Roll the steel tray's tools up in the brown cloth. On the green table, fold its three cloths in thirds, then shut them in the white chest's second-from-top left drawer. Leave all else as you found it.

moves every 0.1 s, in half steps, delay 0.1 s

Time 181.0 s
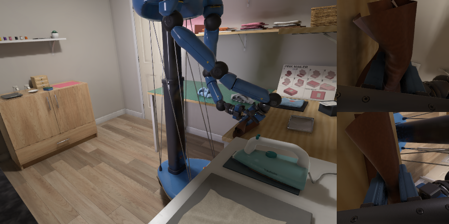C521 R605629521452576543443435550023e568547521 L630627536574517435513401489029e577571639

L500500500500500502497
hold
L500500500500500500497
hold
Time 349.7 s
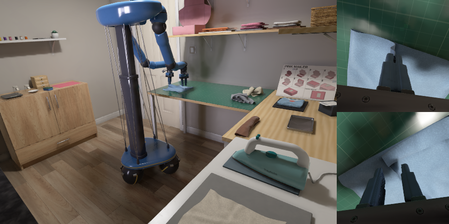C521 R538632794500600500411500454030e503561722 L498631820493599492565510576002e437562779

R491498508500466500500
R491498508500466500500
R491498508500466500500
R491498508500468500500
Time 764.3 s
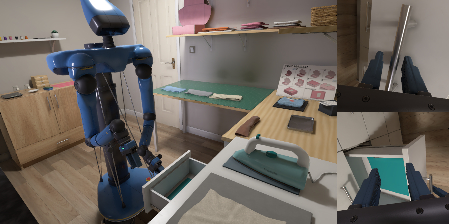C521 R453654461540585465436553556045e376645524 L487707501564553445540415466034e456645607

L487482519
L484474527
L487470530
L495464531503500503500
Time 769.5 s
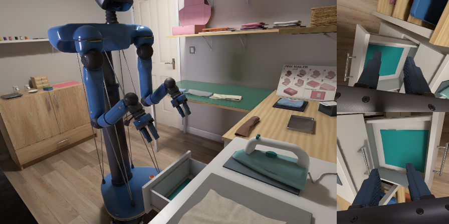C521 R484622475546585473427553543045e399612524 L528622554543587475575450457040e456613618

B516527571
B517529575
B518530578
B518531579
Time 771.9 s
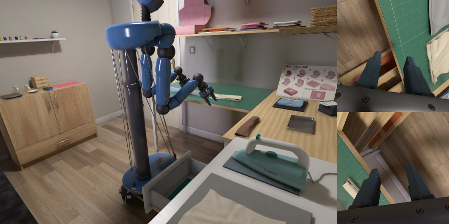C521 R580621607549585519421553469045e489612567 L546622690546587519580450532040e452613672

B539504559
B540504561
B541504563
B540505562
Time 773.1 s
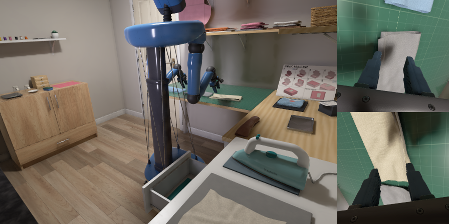C521 R607622691535585540444553436045e543612614 L537622750532587538556450566040e462613689

hold
hold
hold
hold
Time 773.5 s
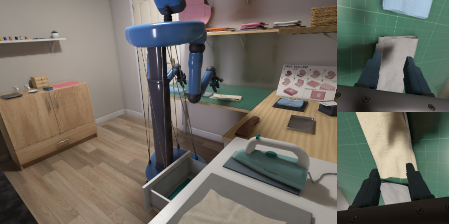C521 R606622694534585540446553435045e545612616 L536622751532587538555450567040e462613689

hold
R516506492495500504500 L527506480497500503500
R531510482492498506497 L555510457492498506500
R538514476491498508500 L566512448491498508500
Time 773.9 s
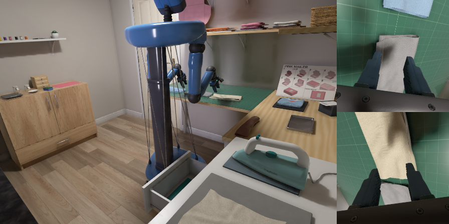C521 R609622693533586539445551434045e546613618 L540623748530588537556452568040e466613692

R539514478491498508500 L566514448491498508497
R537514479490498506500 L564514449490498506497
R536512478490498506500 L563512450490498506500
R535512479491498508500 L561512449491498505500
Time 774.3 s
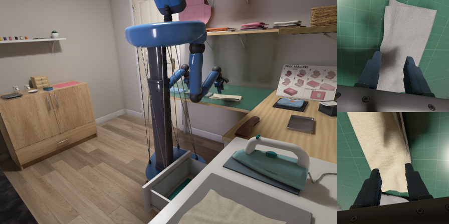C521 R617626688527590533444543429042e550613624 L555626737525592531557460572040e477613697

R536512478491498508497 L563512447491498505500
R536512478490498506500 L564512449490500506500
R537512479490498506500 L564512449490500506500
R537512479491498508500 L563512450491498505500
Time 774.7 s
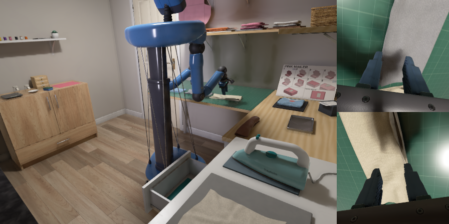C521 R625628683521594527443534426039e557613628 L569628725520595525558468575037e490610698

R536512478491498508497 L563512450492498506500
R536512478490498506500 L563510450491498508500
R536512478490498506500 L564510449490498506497
R536512478491498508500 L564512449491498505500
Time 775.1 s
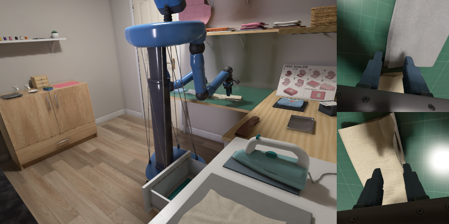C521 R632631679516596521442526423036e562612631 L581631716514597520558475578037e501607697

R537512479491498508500 L564512449491498505500
R536510478490498506500 L561510449490498506500
R533510480490498506497 L557510453491500505500
R519506489494498505497 L535506471494500502500
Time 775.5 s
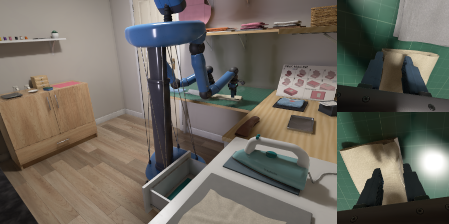C521 R642634673509599513442516420036e572610635 L597634703509599513557484580034e517599694

hold
R499498498500500500497
R497498500
hold
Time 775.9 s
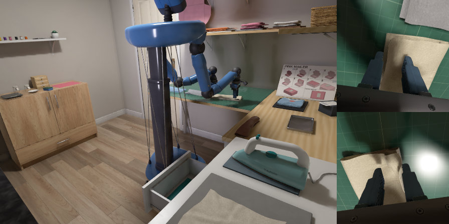C521 R643634672507599511443514419033e573610635 L600634700508599511558486581034e518598694

hold
hold
R497514500 L500514500
R496526498 L499526498
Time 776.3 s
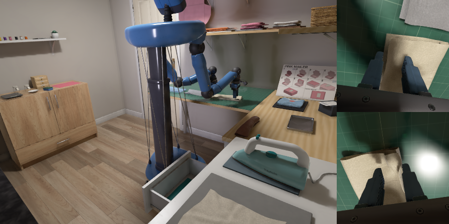C521 R643634672507599511443514419033e573610635 L600634700508599511558486581034e518598694

R495530497 L499530498
R495528497 L499528498
R496522498 L499522498
R499514498 L500514500
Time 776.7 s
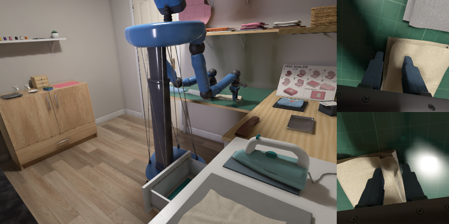C521 R642641672508599511443514419033e570611634 L600641700508599511558486581034e517599694

R501508502 L500510500
R500508500 L500508500
hold
R500504500
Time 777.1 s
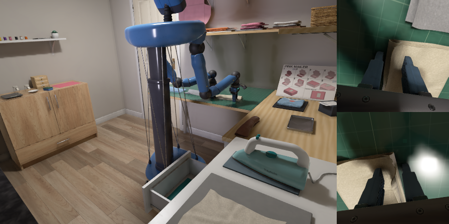C521 R642643672508599511443514419033e569611633 L600643700508599511558486581034e517600694

R500504500500500500500
hold
R500504500500500500496 L500504500500500500495
hold
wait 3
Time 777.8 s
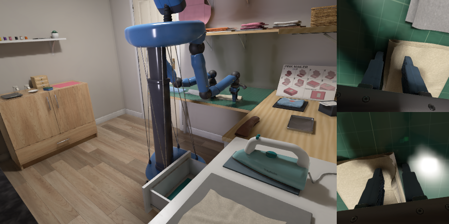C521 R642643672508599511443514419033e569611633 L600643700508599511558487581033e517599694

R501504502 L501504502
R501504502500500500495 L501504502500500500496
hold
R501504502 L501504502
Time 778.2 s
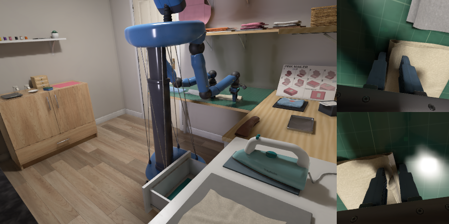C521 R642643671508599511443513419024e569611633 L600643700508599511558487581025e517599694

R501504502502500499496 L501504502502500499495
hold
R501504502500500500497 L501504502500500500497
R501504502500500500495 L501504502500500500495
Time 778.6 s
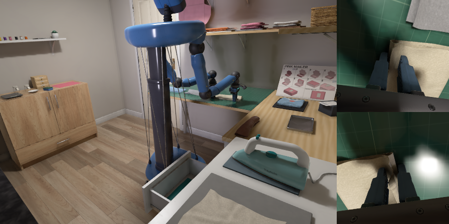C521 R642643672508599511443514419020e569611633 L600643700508599511558486581020e517600694

hold
R501504502500500500497
hold
hold
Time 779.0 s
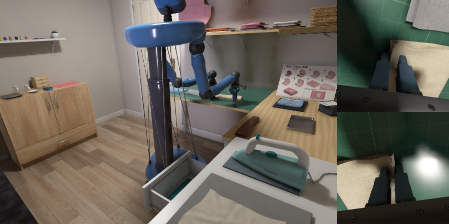C521 R642643672508599511443514419013e569611633 L600643700508599512558486581017e517600694

hold
R501504502500500500493 L500506500500500500492
R501504502500500500493 L500506500500500500492
L500506500498500501492
hold
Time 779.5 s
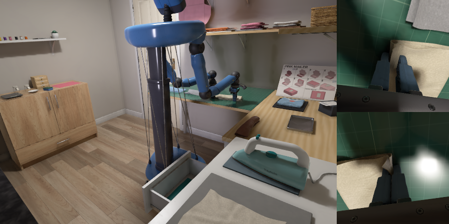C521 R642643672508599511443514419006e569611633 L600643700509599512558485580016e516600694

hold
R500504503501500502490 L500506503500500500494
L500506503500500500495
hold
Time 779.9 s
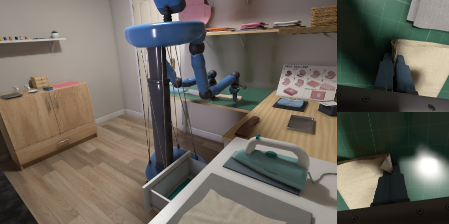C521 R642643671508599511443514419003e569611633 L600643699509599511558486580007e517600694

L499510506
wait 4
R501502502 L499508506
R501498502 L499504506
R503496503 L499500506
R503494503 L499500506
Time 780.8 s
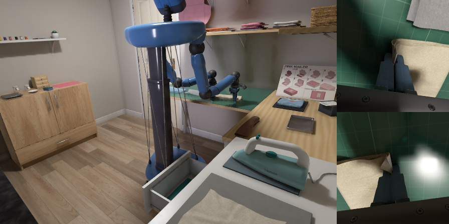C521 R642643672508599511443514419003e569611633 L600642700509599511558486581006e517600694

hold
L500502503500500500490
hold
R500500500
hold
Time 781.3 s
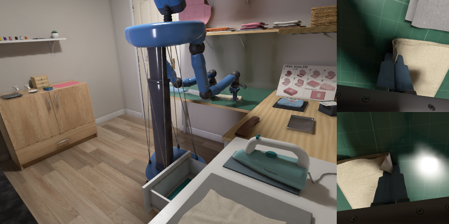C521 R642642672508599511443514419003e569611633 L600642700509599511558486581006e517600694

hold
hold
hold
R500492503 L498498501
R501482504 L500488503
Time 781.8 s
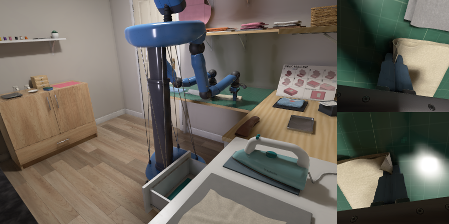C521 R642642672508599511443514419003e569611633 L600641700509599512558485580004e517599694

R502478506502500499500 L503482503501500502500
R501478504 L504480502
R501478504502500499500 L504476502502500499500
R501480504 L503478503
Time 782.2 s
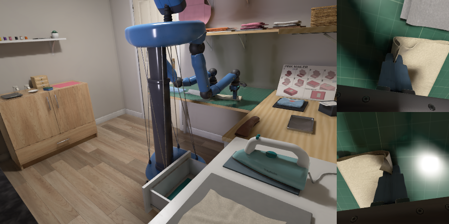C521 R642637673509599512443515419003e571611634 L601637701508599512558485580003e518598694

R500488503 L501488502
hold
L500500500
hold
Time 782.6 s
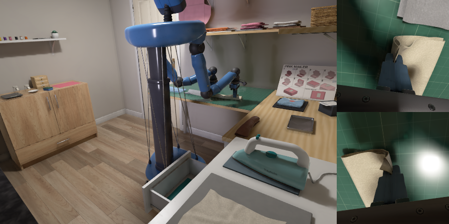C521 R642635673509599512443515419003e572610635 L601635701509599512558485580003e519598694

R500496500502500499500 L500496500502500499500
R504482505506500495500 L505482506506500495500
R509466511512500493500 L510466512512498493500
R512458514514498491500 L510458515514498491500
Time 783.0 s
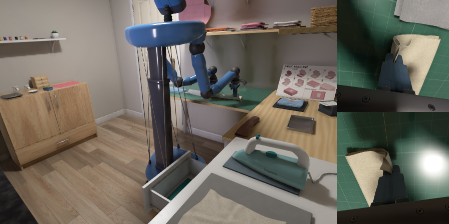C521 R643633674511598516443519420003e572610634 L602633702511598516557481580003e519598694

R513458513514498491500 L510458515515498490500
R510458512514498491500 L512458514515498490500
R509456514515498490500 L512456514515500490500
R509452514517500489500 L508452516515500490500
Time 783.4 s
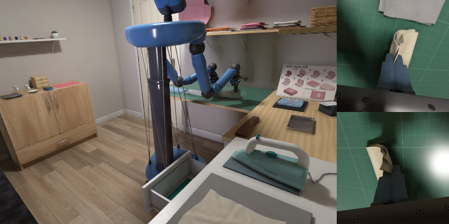C521 R646623677518595526446531422003e573610635 L605623705518595526554468578003e520598692

R506448513517502489500 L506446516514500488500
R504444515517500489500 L506444516517500489500
R504444515517500489500 L506444516517500489500
R506444513517502489500 L507444515517500489500
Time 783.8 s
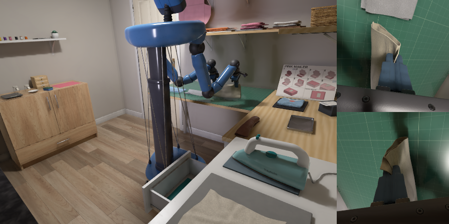C521 R647611680526589538449545427003e575610635 L606611709526589537551455573003e521597691

R506448513515500490500 L506448513515500490500
R502468509508500494500 L502468509510500494500
R500490503503500497500 L500490503
hold
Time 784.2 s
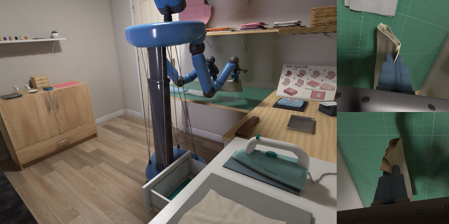C521 R648603683531584545452554431003e576609635 L607603711531584545548446569003e522596690

hold
hold
hold
hold
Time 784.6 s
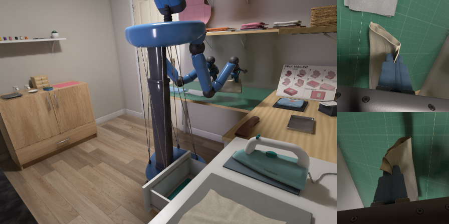C521 R648603682531584545452555431003e576609635 L607603711531584545548446569003e522596690

hold
hold
hold
R500498500
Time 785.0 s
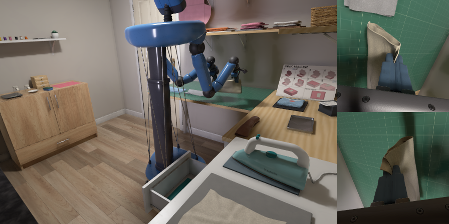C521 R648603682531584545452554431003e576609635 L607603711531584545548446569003e522596690

hold
hold
hold
hold
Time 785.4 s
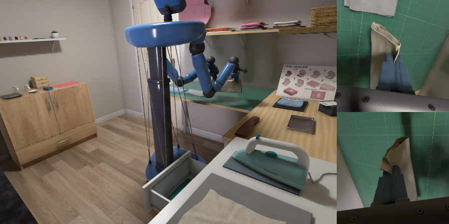C521 R648603682531584545452554431003e576609635 L607603711531584545548446569003e522596690

hold
hold
hold
hold
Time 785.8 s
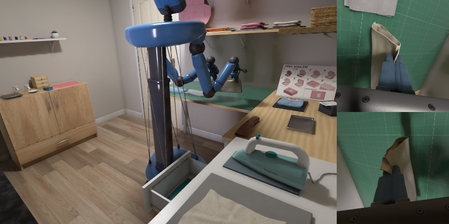C521 R648603682531584545452554431003e576609635 L607603711531584545548446569003e522596690

hold
hold
hold
hold
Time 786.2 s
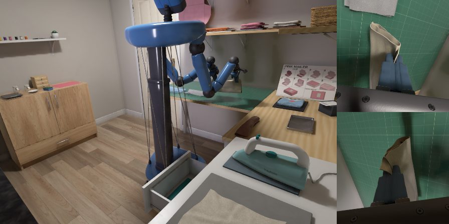C521 R648603682531584545452555431003e576609635 L607603711531584545548446569003e522596690

hold
hold
hold
hold
